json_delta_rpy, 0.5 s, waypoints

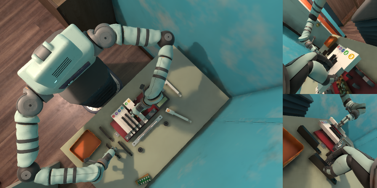R 522 -172 33, 0 5 -100, 0 100 5, 5, tips 12 29 104, 20 47 105, 6 47 106. L 456 92 89, 0 -10 -99, 0 99 -10, 21, tips 12 -23 104, 19 -56 105, 5 -56 105. Base. Camera 499 69 1208, -8 10 -99, 71 71 1

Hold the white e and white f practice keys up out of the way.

{"right": {"position": {"x": 0.0, "y": 0.7, "z": -0.4}, "rotation": {"roll": -0.1, "pitch": 0.0, "yaw": 0.0}, "grip": 0.00, "thumb": {"thumb_x": 0.9, "thumb_y": 15.9, "thumb_z": -6.0}, "index": {"index_x": -1.2, "index_y": -7.9, "index_z": -2.9}, "middle": {"middle_x": -1.4, "middle_y": -7.2, "middle_z": -3.5}}, "left": {"position": {"x": 21.0, "y": 142.7, "z": 0.9}, "rotation": {"roll": 0.0, "pitch": 0.1, "yaw": 0.0}, "grip": 0.07, "thumb": {"thumb_x": 1.3, "thumb_y": -14.6, "thumb_z": -4.1}, "index": {"index_x": -0.7, "index_y": 6.3, "index_z": -1.6}, "middle": {"middle_x": -0.6, "middle_y": 6.7, "middle_z": -2.2}}, "base": {"forward": 0.1, "left": 0.0, "turn_left": 0.0}}
